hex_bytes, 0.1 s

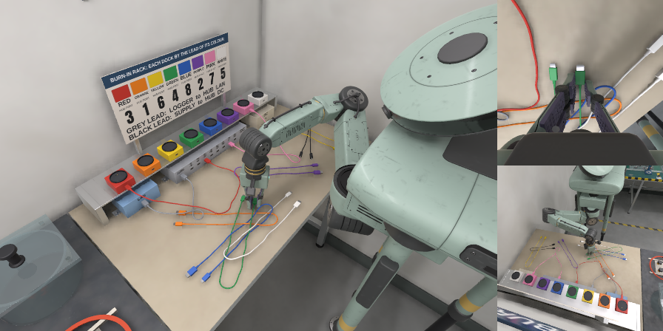R 15 713 607, 0 100 0, 98 0 -18, 15. Base. Camera 1582, 0 67 74, 100 1 0

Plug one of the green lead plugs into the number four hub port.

8197FB78D800800800EEA800800800
